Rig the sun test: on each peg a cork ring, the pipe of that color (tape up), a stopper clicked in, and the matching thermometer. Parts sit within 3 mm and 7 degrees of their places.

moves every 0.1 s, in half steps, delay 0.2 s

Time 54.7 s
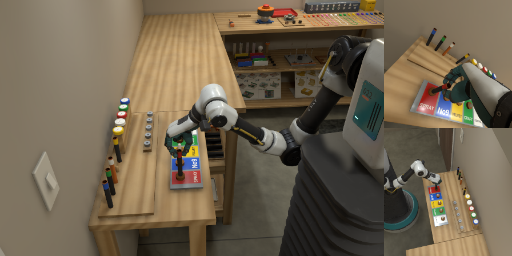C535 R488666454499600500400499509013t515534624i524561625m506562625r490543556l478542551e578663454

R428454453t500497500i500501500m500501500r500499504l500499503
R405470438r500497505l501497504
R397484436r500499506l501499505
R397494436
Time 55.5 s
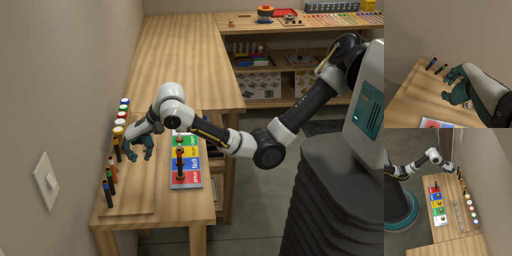C535 R457656435500600500400500509021t515529624i524565625m506565625r490540564l478539558e552647434

R420514451r500500501
R436512460
R454510471
R476510483
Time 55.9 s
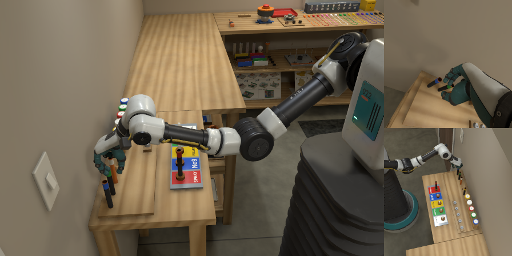C535 R439659425500600501400500508021t515529624i524565625m506565625r490540566l478539559e541634428

R491512493
hold
hold
hold
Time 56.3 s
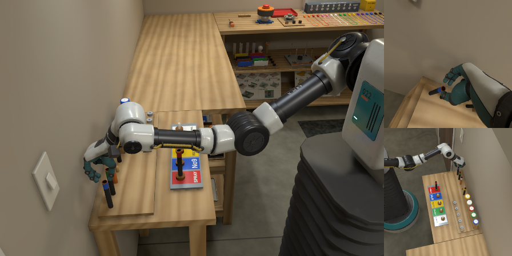C535 R434662422500600500400500509021t515529624i524565625m506565625r490540566l478539559e537628426

R502498499
R502502499
R504520499
R504536499t500505500i499496500m500496500
R504532499
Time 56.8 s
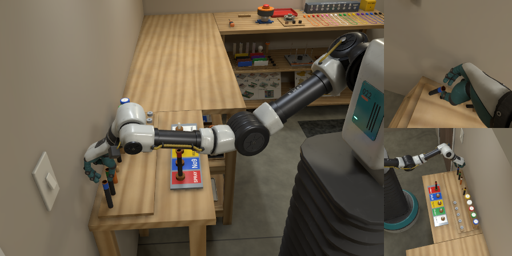C535 R434662422499600500400499509021t515529624i524565625m506565625r490540566l478539559e537628426

R502514499i500496500
R502502499t500504500i500496500m500496500
Rt500501500i500499500m499500500
Rt501506498i499498499m500498499r500500499l501500499
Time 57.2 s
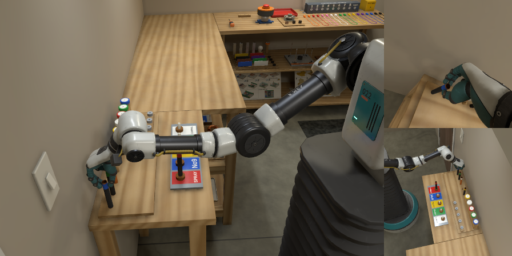C535 R434669422499600500400499509013t515533624i524561625m506561625r490540566l478539559e538630427

Rt501510497i499496499m500497499r500500497l501500497
R501490498t501507498i499497499m500497499
R502460499i499496499m500497499r500500497
R506426502i499495499m500497499r500500497l500500498
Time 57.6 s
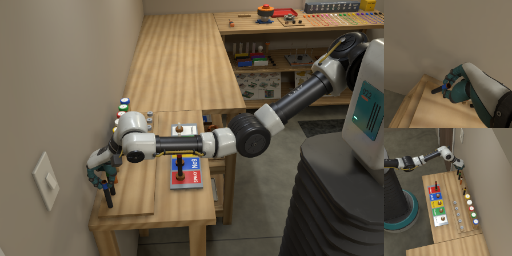C535 R434669422499600500400499509010t515536624i523560625m506560624r490540565l479539558e538630427

R527412522t500506498l500500498
R552424545m500496499r500500497l501501498
R575448566t500508498i500495498r500500497l501501498
R585468575l500501498
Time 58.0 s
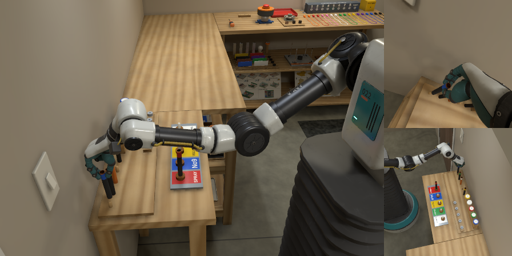C535 R435657423499600500400499509009t515536624i523560626m506559625r490540561l479540555e537629427

R590488581r500501497l500500498
R590496581l500500498
R590500581
R589504583
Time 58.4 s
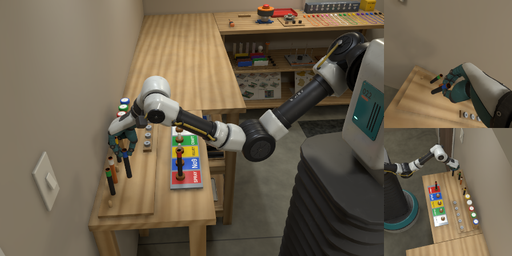C535 R451650438498600500400498509008t514536624i524559625m506559625r490540558l479541553e545641435

R589508583t502508497r499501499l500501499
R588512580
R583512575
R572512563500500500500t501508498m500496498r500502499
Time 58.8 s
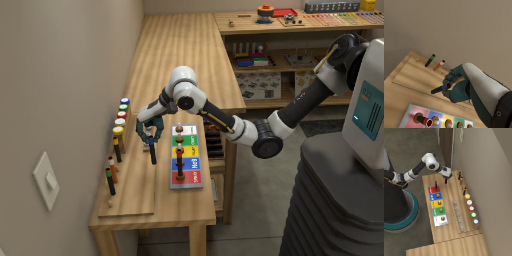C535 R469652455498600500400498509008t514536624i524559625m506559625r490541557l479541551e557652453

R555514548
R540516534t501505499i499497499m500497499r500501500
R524514517l500500501
R509512505r500500501
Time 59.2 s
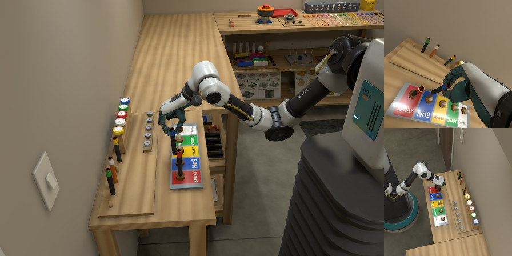C535 R484655469498600500400498509008t515536624i524559625m506559625r490543556l478542551e572654478

R501506498
R499502498
hold
hold
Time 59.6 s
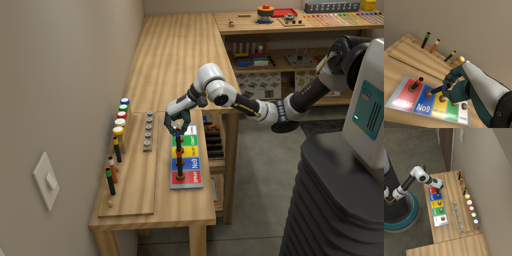C535 R487658471499600500400499509009t515536624i524560625m507559625r490543556l478542551e577653484

R502500501
R504506501
R504514501
R502518499
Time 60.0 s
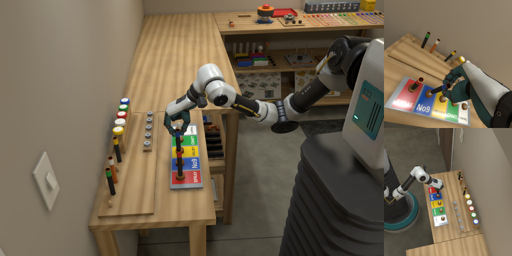C535 R486658471499600500400499509009t515536624i524560625m507559625r490543557l478542551e577653484

R502520494502500501500
R502522492504500501500
R502518494
R501514496
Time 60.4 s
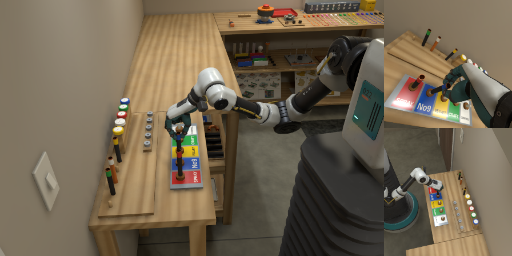C535 R487662472499600501400499509009t515536624i524560625m507559625r490543557l478542551e579654484

hold
R502500499
hold
hold
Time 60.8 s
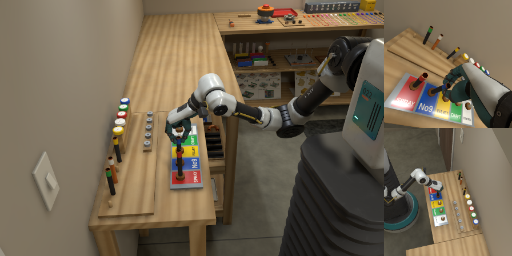C535 R487666471498600502400498509009t515536624i524560625m507559625r490543557l478542551e581656481

hold
hold
R499498498
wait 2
R501496496
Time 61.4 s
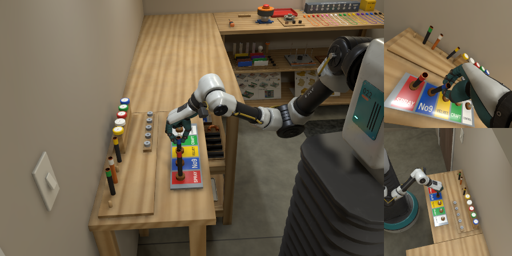C535 R487666471498600502400498509009t515536624i524560625m507559625r490543557l478542551e581656481

hold
hold
R501500498t500503499i500498499m500499499
R501502498t499500500i500499500m500499500
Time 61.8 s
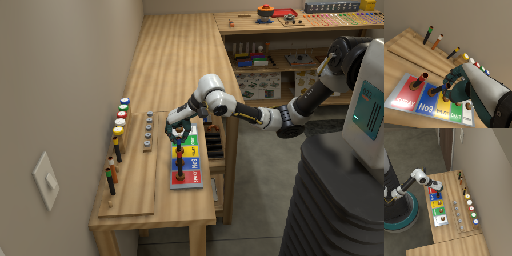C535 R487666471498600502400498509009t515536624i524560625m507559625r490543557l478542551e581656481

R501502498498500499500t500498500i500502500m500502500
R502496499497500497500t500496500i500505500m500505500
R502474501t500494500i500506500m500506500r500499502l500499501
R496450499m500505500r500498503l500498504
